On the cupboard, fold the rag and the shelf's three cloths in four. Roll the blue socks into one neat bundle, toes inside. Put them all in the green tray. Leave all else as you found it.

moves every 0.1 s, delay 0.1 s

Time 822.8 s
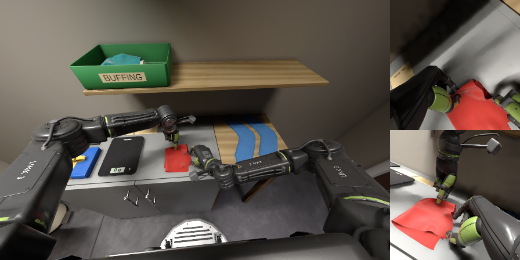C548 R495638332457586528484463591017t515524625i515569625m506543574r490540566l479539560e594585300 L475640345504589454507453412000t515460622i517445623m507455563r489457556l478458551e413567303

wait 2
R500500499
hold
R500500499
R500500499
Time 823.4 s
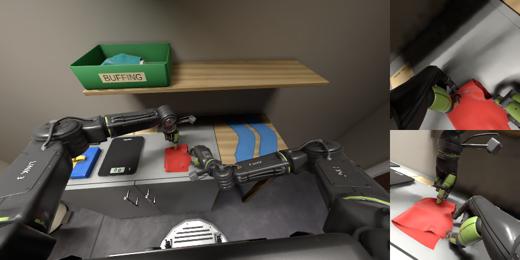C548 R495638332457586528484462591017t515524625i515569625m506543574r490540566l479539560e593585299 L475640345504589454507453412000t515460622i517445623m507455563r489457556l478458551e413567303

hold
R499500499
hold
R500500499
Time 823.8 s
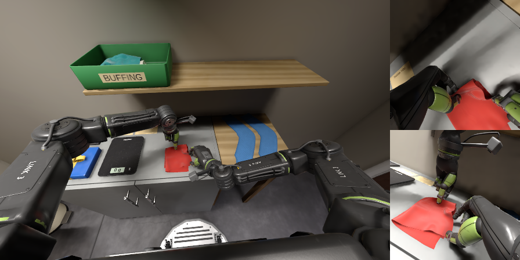C548 R495639332457586528484462591017t515525624i515569625m506543574r490540566l479539560e593586299 L475640345504589454507453412000t515460622i517445623m507455563r489457556l478458551e413567303

R500499499
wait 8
R500499498
R500499497
R500499496
R499499494
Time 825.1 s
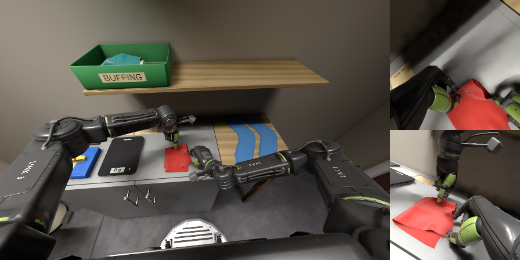C548 R495639331457586528484462591016t515525624i515569625m506543574r490540566l479539560e593586299 L475640345504589454507453412000t515460622i517445623m507455563r489457556l478458551e413567303

R499499493
R499499493
R499499494
R499499494
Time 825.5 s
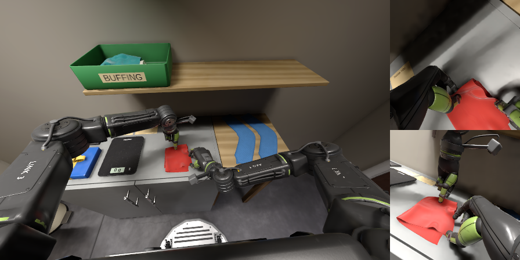C548 R495639329457586528485462591016t515525624i515569625m506543574r490540566l479539560e593587299 L475640345504589454507453412000t515460622i517445623m507455563r489457556l478458551e413567303

R499499494
R500499494
R500499495
R500500496
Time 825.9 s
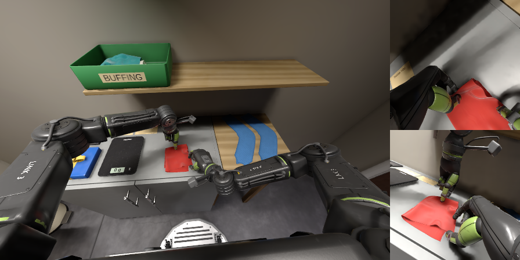C548 R495639327457586528484462591016t515525624i515569625m506543574r490540566l479539560e593588298 L475640345504589454507453412000t515460622i517445623m507455563r489457556l478458551e413567303

hold
R499499498
hold
hold
hold
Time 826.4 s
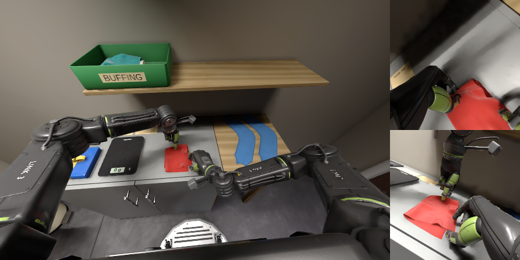C548 R495639326457586528484462591016t515525624i515569625m506543574r490540566l479539560e593588298 L475640345504589454507453412000t515460622i517445623m507455563r489457556l478458551e413567303

R501496499
R502492500
R503489500
R503486500e504490503
R504485500e505489503
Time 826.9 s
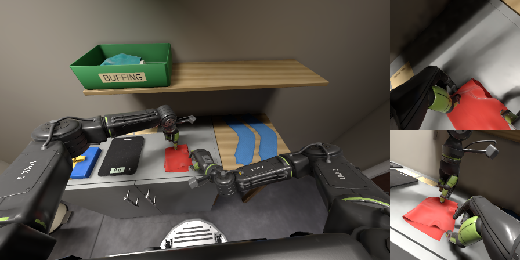C548 R495636326457586528484463591016t515525624i515569625m506543574r490540566l479539560e594587298 L475640345504589454507453412000t515460622i517445623m507455563r489457556l478458551e413567303

R506487500e507490501
R508489500
R511490501
R515491502 L500499500500501500500
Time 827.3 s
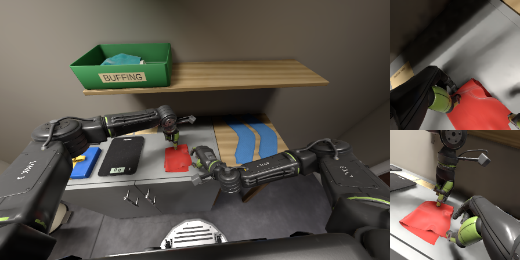C548 R498631326457586528484462591016t515525624i515569625m506543574r490540566l479539560e597583298 L475640345504589454507453412000t515460622i517445623m507455563r489457556l478458551e413567303

R519491503501500500500 L501499501500502500500
R523492504 L503498502500503500500
R527492505501499500500e525482483 L504498503500505500500
R530492506502499500500e527480480 L505499504500506500500
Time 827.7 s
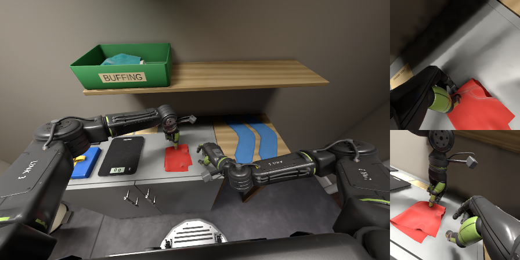C548 R507627328457586529485462591016t515525624i515569625m506543574r490540566l479539560e605578293 L475640346503588453505453412000t515460622i517445623m507455563r489457556l478458551e414567303

R531492507e527482476 L506499504500507500500
R532493507501500501500e526483473 L507499504500509500500
R533493507502500501500e524484471 L508498505500510500500
R534494507e522483471 L508498505500510500500
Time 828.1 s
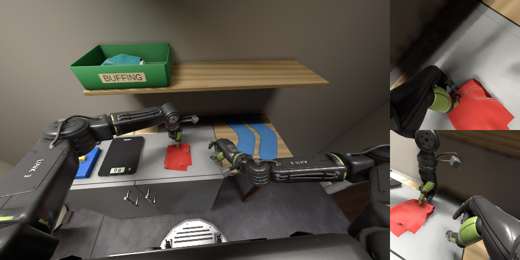C548 R520624331456585530484460590016t515525624i515569625m506543574r490540566l479539560e617570283 L478640348497588453495453412000t515460622i517445623m507455563r489457556l478458551e418567305

R533494507501499500500 L508498504500510500500
R531494506501499500500 L508499502500510500500
R530494505502500500500 L509499501501510500500t501494499
R528494505 L509499500501510500500
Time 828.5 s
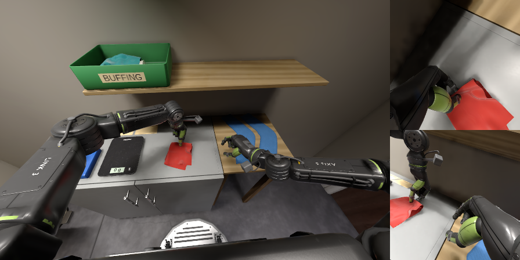C548 R535622334456584531483458589016t515525624i515569625m506543574r490540566l479539560e625563270 L481640350490588454481453414000t515460622i517445623m507455563r489457556l478458551e422567306

R525495504 L511499499500512500500
R522496503 L512499499500513500500
R519496502501500500500 L514499499500514500500i501507498
R515496501 L514499499500515500500
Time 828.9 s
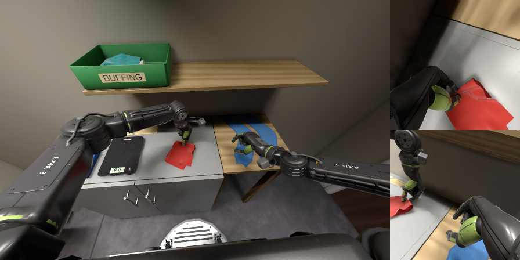C548 R547620337456584533484457589016t515525624i515569625m506543574r490540566l479539560e629559260 L486640351482588457466453419000t515459623i517444624m507455563r489457556l478458551e427568307

R513496501 L514499498500515500500
R512496501 L512499498500515500500t501494498
R511496500 L511499497500514500500
R511496500 L510499496500514500500
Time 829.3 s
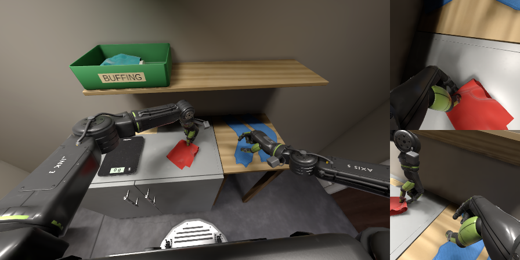C548 R553619338456583533484456588016t515525624i515569625m506543574r490540566l479539560e630557255 L491640351473588461450453427000t515459623i517444624m507455563r489457556l478458551e433569308

R511496500 L509499495500515500500e509498501
R510497500 L509499494500516500500
R508497500 L510498492500516500500
R507497500 L509499491500516500500
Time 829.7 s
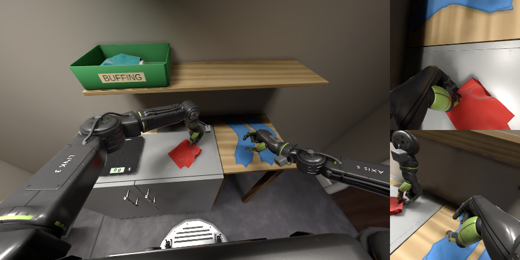C548 R559618338456583533484456588016t515525624i515569625m506543574r490540566l479539560e631555251 L496640349464588470433453443000t515459623i517444624m507455563r489457556l478458551e437568309

R506497500 L509499489500517500500
R504498500 L509499488500516500500
R501498499 L508499488500516500500
L507499489500516500500
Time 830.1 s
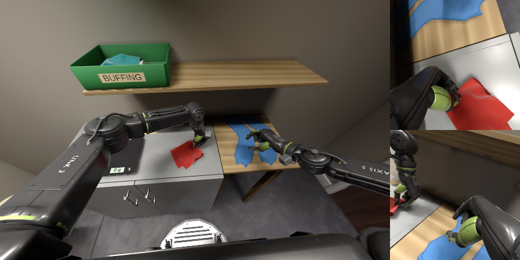C548 R562617338456583533484456588016t515525624i515569625m506543574r490540566l479539560e631555250 L500640346458588480421453461000t515459623i517444624m507455563r489457556l478458551e439569309

R499498499 L507499489500515500500
L507499488499513500500
L506499489499512500500
L504499491500510500500e504497501
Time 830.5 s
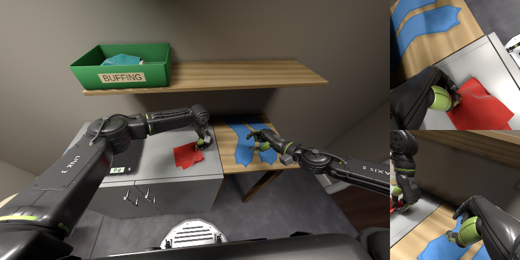C548 R562617338456583533484456588016t515525624i515569625m506543574r490540566l479539560e631554249 L504640341454588489414453480000t516459623i517444624m507455563r489457556l478458551e440570309

L503499493500508500500
L502499495500505500500
L501499496500503500500
hold
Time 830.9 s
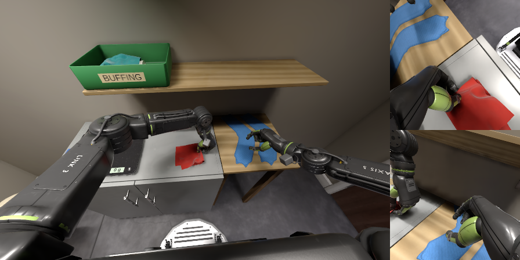C548 R562617338456583533484456588016t515525624i515569625m506543574r490540566l479539560e631554249 L506640339453588495412453491000t516459623i517444624m507455563r489457556l478458551e441569309

hold
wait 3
R498498499
hold
hold
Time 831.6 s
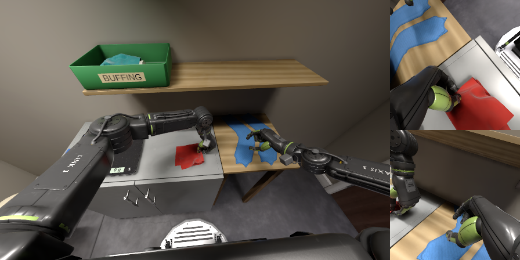C548 R562617338456583533484456588016t515525624i515569625m506543574r490540566l479539560e631554249 L506640338453588496412453492000t516459623i517444624m507455563r489457556l478458551e441569309

hold
L499499498500502500500
L499499496500503500500
L500499494500505500500
L500499493500508500500
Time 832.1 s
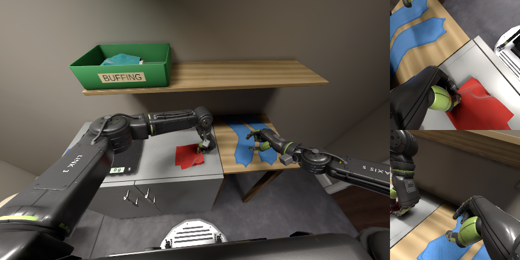C548 R562617338456583533484456588016t515525624i515569625m506543574r490540566l479539560e631554249 L506640338453588497412453495000t516459623i517444624m507455563r489457556l478458551e441569309

L499499491500510500500
L499499490500511500500
L499499489500513500500
L499500488500514500500
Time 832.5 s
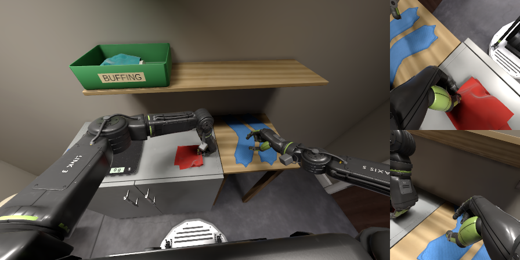C548 R562617338456583533484456588016t515525624i515569625m506543574r490540566l479539560e631554249 L506640335453588503412453505000t516459623i517444624m507455563r489457556l478458551e440569309

L499500487500515500500
L500499486500516500500
L500499486500517500500
L499499486499517500500
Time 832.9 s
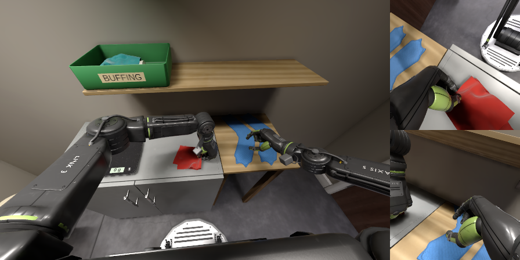C548 R562617338456583533484456588016t515525624i515569625m506543574r490540566l479539560e631554249 L506640330456588515416453527000t516459623i517444624m507455563r489457556l478458551e439570309

L499499487499516501500e500497500
L498499487500516501500e501496501
L499499488500516500500e499498500
L498499488500515500500
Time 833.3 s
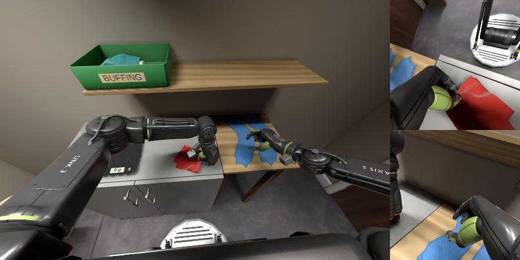C548 R562617338456583533484456588016t515525624i515569625m506543574r490540566l479539560e631555250 L506640326460588524424453546000t516459623i517444624m507455563r489457556l478458551e439569309

L497499489500514500500
L496499489499514500500
L495499489499515500500
L494499489500516500500
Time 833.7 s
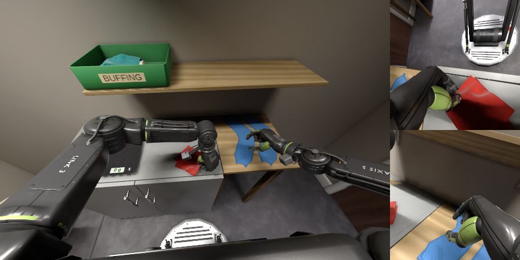C548 R562617338456583533484456588016t515525624i515569625m506543574r490540566l479539560e631555250 L505640321468588534438453564000t516459623i517444624m507455563r489457556l478458551e438569309

L493499489500516500500
L492499489500516501500
L491499490500515501500
L491499490500514500500
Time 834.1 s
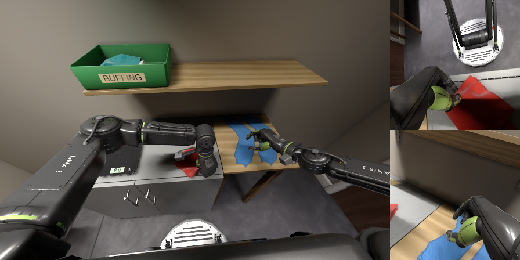C548 R562617338456583533484456588016t515525624i515569625m506543574r490540566l479539560e631555250 L503640316477588541456453577000t516459623i517444624m507455563r489457556l478458551e435569309

L492499490500514500500
L493499490500513500500e497494501
L493500491499511500500e498494501
L494500491499509500500e497498500
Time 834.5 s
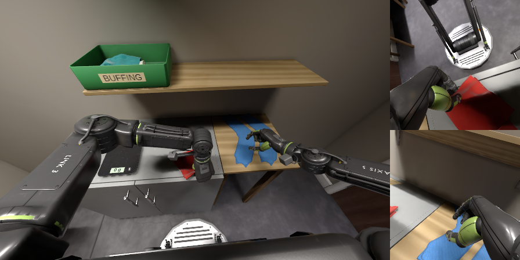C548 R562617338456583533484456588016t515525624i515569625m506543574r490540566l479539560e631555250 L500640312486588545473453584000t516459623i517444624m507455563r489457556l478458551e433567309

L495499492500508500500e497502499
L496499492500507501500e500500500
L497499492500506500500e500500500
L497499492500506500500
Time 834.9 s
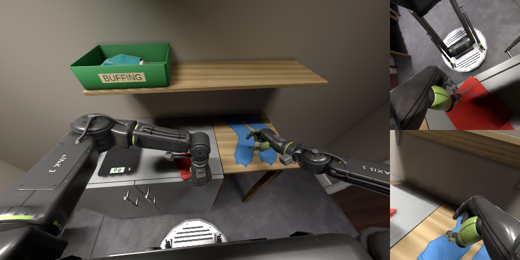C548 R562617338456583533484456588016t515525624i515569625m506543574r490540566l479539560e631555250 L499640309492589546485453587000t516459623i517444624m507455563r489457556l478458551e431567308

L496500492500506500500
L496500492500505500500
L497500493500504500500
L498499495500503500500
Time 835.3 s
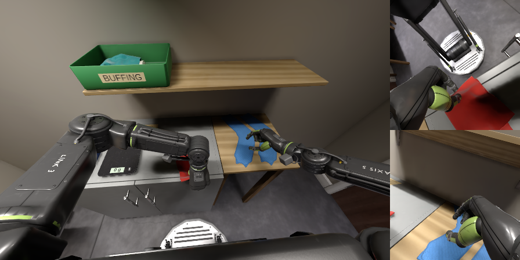C548 R562617338456583533484456588016t515525624i515569625m506543574r490540566l479539560e631555250 L498640306496588546492453588000t516459623i517444624m507455563r489457556l478458551e430567308

L498499496500503500500
L498499497
hold
hold
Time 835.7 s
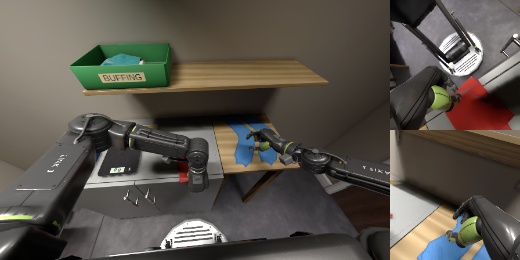C548 R562617338456583533484456588016t515525624i515569625m506543574r490540566l479539560e631555250 L497640304498588547496453588000t516459623i517444624m507455563r489457556l478458551e430567308

L500499498
L500499497
L500500495
L499500494
L499500494
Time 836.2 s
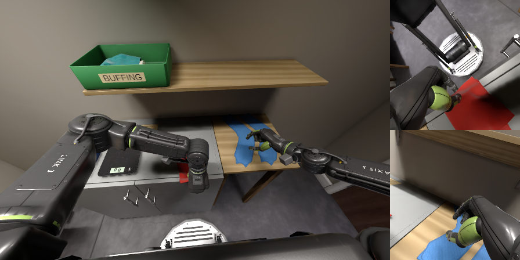C548 R562617338456583533484456588016t515525624i515569625m506543574r490540566l479539560e631555250 L497640303498588547496453588000t516459623i517444624m507455563r489457556l478458551e430567308

L499500495
L500499495
L500499496
hold
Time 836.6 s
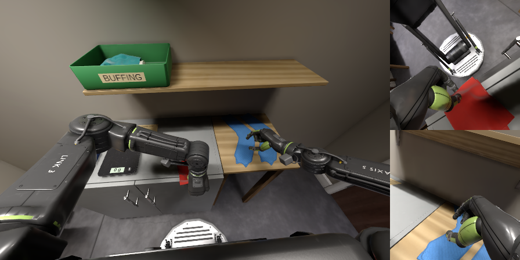C548 R562617338456583533484456588016t515525624i515569625m506543574r490540566l479539560e631555250 L497641302498588547496453588000t516459623i517444624m507455563r489457556l478458551e430567308

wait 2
Lt500495498i500506498r500500501l501500501
Lt499502500i499500500m500500503r500501502l501500503
Lt499509501i498494501m500503507r501502505l501502506
Lt500511501i499492501m500501506r501502508l501502507
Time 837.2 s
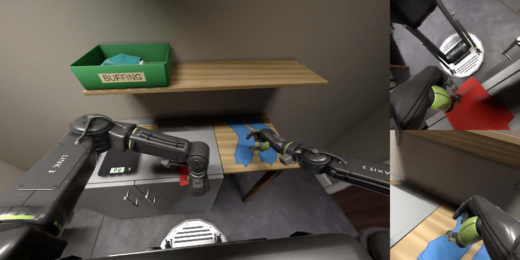C548 R562617338456583533484456588016t515525624i515569625m506543574r490540566l479539560e631555250 L497641301498589546496453588000t515460623i516444624m507455565r490458558l478459553e430567308

Lt500509501i499493501
Lm499500502r500501505l500501503
Lt500506500i500494500m499500502
Lm500500502
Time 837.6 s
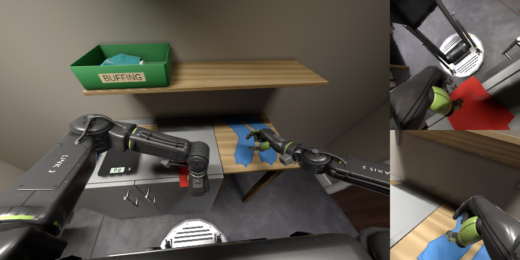C548 R562617338456583533484456588016t515525624i515569625m506543574r490540566l479539560e631555250 L497641301498589546496453588009t515470624i515436625m507456570r490460565l479461559e430567308

Lm500500502
Lm500500502
Lm500500502
hold
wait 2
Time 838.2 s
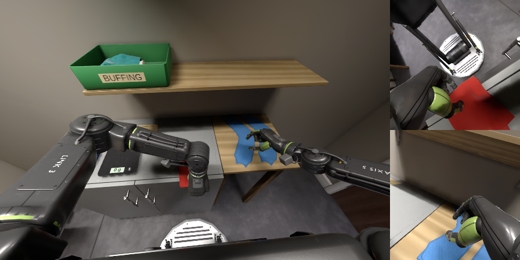C548 R562617338456583533484456588016t515525624i515569625m506543574r490540566l479539560e631555250 L497641301498589547496453588017t515475624i515431625m506457574r490460566l478461559e430567308

L499498498
L499496498
L499494497500499500500
L500492496500498500500
L500491496499497500500
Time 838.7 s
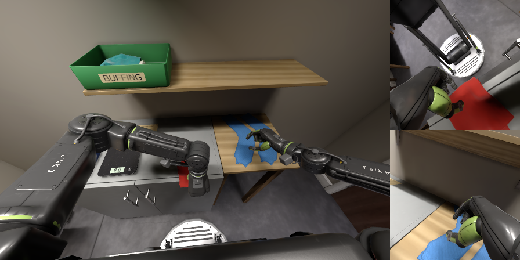C548 R562617338456583533484456588016t515525624i515569625m506543574r490540566l479539560e631555250 L497639300497589546495454588017t515475624i515431625m506457574r490460566l478461559e430567308

L500490496499497500500
L499490496499496500500
L499490496499496500500
L499491497499496500500
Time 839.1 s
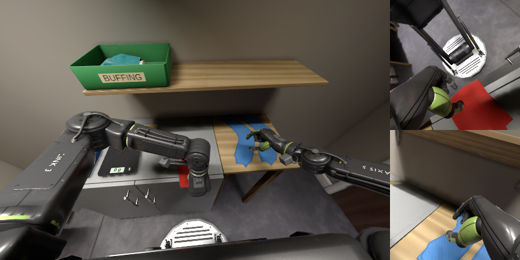C548 R562617338456583533484456588016t515525624i515569625m506543574r490540566l479539560e631555250 L497635299495589545490455589017t515475624i515431625m506457574r490460566l478461559e430565309

L499493498499496500500
L499495499499495499500
L499495500499495499500
L498495500499493499500
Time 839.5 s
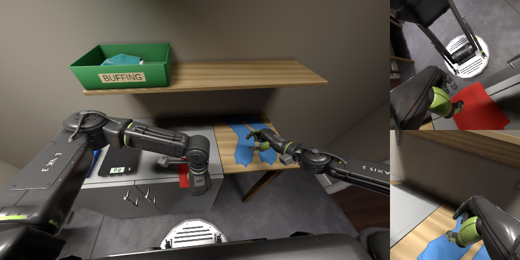C548 R562617338456583533484456588016t515525624i515569625m506543574r490540566l479539560e631555250 L497632299493590543484457589017t515475624i515431625m506457574r490460566l478461559e429564309

L498496502499492499500
L497496502498491499500
L497496503498490499500
L497496504498488499500
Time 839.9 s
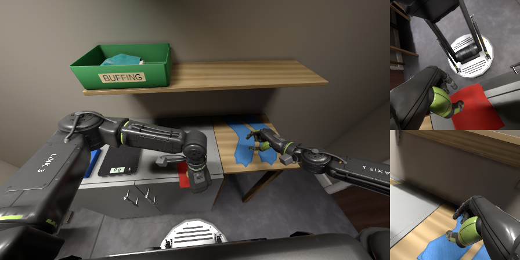C548 R562617338456583533484456588016t515525624i515569625m506543574r490540566l479539560e631555250 L496631300488591539472459587017t515475624i515431625m506457574r490460566l478461559e426564308

L496496504498487499500
L495496504498487499500e492498498
L495496505498486498500e491497498
L495496506498485498500
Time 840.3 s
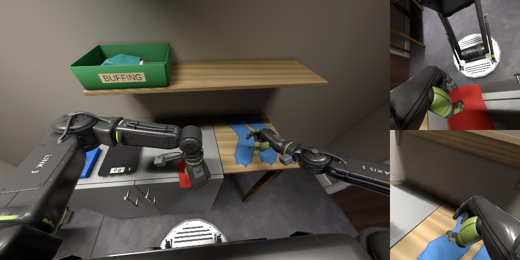C548 R562617338456583533484456588016t515525624i515569625m506543574r490540566l479539560e631555250 L495629302482593533455462581017t515475624i515431625m506457574r490460566l478461559e423565307

L495496506498485498500
L495496506498485498500
L495497506498484498500
L495497507499484498500
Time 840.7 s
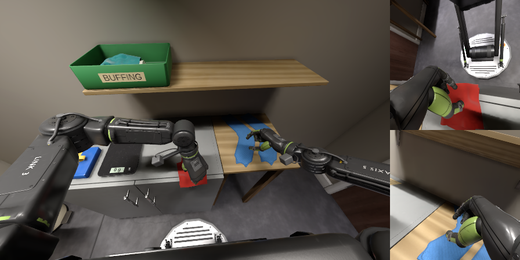C548 R562617338456583533484456588016t515525624i515569625m506543574r490540566l479539560e631554250 L493628305478594525436467569017t515475624i515431625m506457574r490460566l478461559e418564306

L494497507499484498500
L494497507498484498500
L494498507498484498500
L495498507499484498500
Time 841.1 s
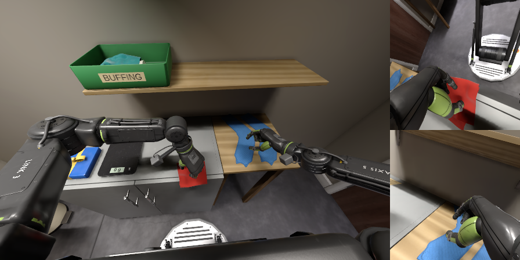C548 R562617338456583533484456588016t515525624i515569625m506543574r490540566l479539560e631554250 L490627308475595516420470552017t515475624i515431625m506457574r490460566l478461559e413565304

L495498506500484498500
L495498505500485498500
L494498506499485497500e490498495
L495498506499486497500
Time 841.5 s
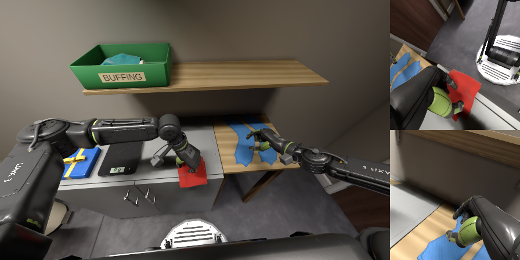C548 R562617338456583533484456588016t515525624i515569625m506543574r490540566l479539560e631554250 L488627311475596509409473532017t515475624i515431625m506457574r490460566l478461559e408565301

L495499505500486498500
L496499504501486498500
L496499504501486497500
L496500505501486497500
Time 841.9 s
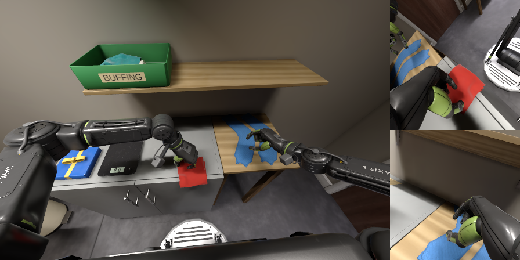C548 R562617338456583533484456588016t515525624i515569625m506543574r490540566l479539560e632554250 L487627313477597503403476511017t515475624i515431625m506457574r490460566l478461559e404565299

L495501505501485497500
L495501505501485497500
L496502506501484497500
L496502506502483497500
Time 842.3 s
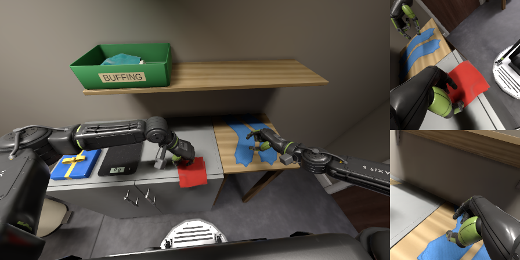C548 R562617338456583533484456588016t515525624i515569625m506543574r490540566l479539560e632554250 L485627316481598499403481488017t515475624i515431625m506457574r490460566l478461559e400567296

L495502505502483496500
L495502505502484496500
L495503505502484497500
L496503505502483497500e494505494
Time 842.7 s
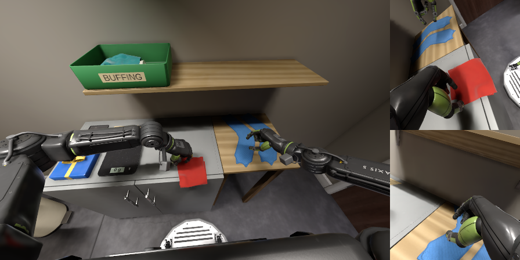C548 R562617338456583533484456588016t515525624i515569625m506543574r490540566l479539560e632554250 L484629318486599497408486463017t515475624i515431625m506457574r490460566l478461559e396569293

L496504505502483496500e495505494
L496504505502484496500
L495503505502485497500
L496503504502486497500
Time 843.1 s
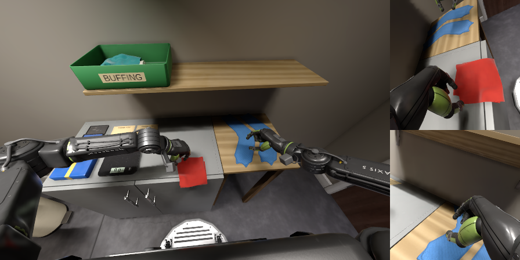C548 R562617338456583533484456588016t515525624i515569625m506543574r490540566l479539560e632555250 L483631321492600496420492441017t515475624i515431625m506457574r490460566l478461559e394572290

L496503504502487497500
L496503503502488498500
L497503503502488498500
L497502503502489498500
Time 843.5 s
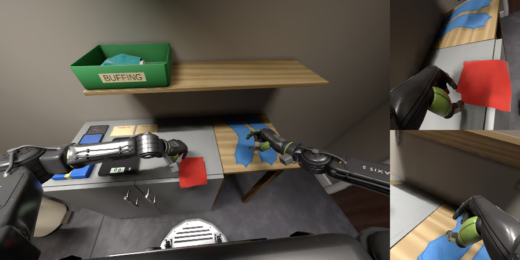C548 R562617338456583533484456588016t515525624i515569625m506543574r490540566l479539560e632555250 L481633323496600498433496426017t515475624i515431625m506457574r490460566l478461559e393576288

L497502502501491498500
L498501501501493498500
L498501500501494499500
L498500500501496499500
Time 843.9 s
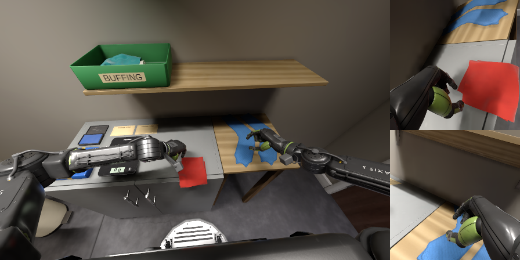C548 R562617339456583533484456588016t515525624i515569625m506543574r490540566l479539560e632555250 L481634325499600499443498418017t515475624i515431625m506457574r490460566l478461559e393580286

L499500500501498499500
hold
hold
hold
L499501500t500501500i500499500
